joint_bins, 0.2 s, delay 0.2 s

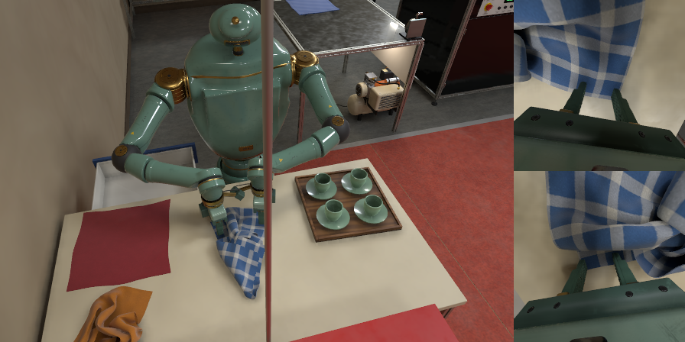R joints 82 38 -79 101 110 -111 -3, 508 -170 816, 0 0 -100, 98 18 0, 48. L joints 91 8 -92 84 112 -104 3, 498 -15 815, 0 1 -100, -96 28 1, 47. Torso joints 238. Base. Camera 1267 -184 1774, -71 14 -69, 22 97 -2

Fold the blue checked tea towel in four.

126 128 128 126 126 129 126 103 127 128 128 127 127 129 127 108 128 128 128 128
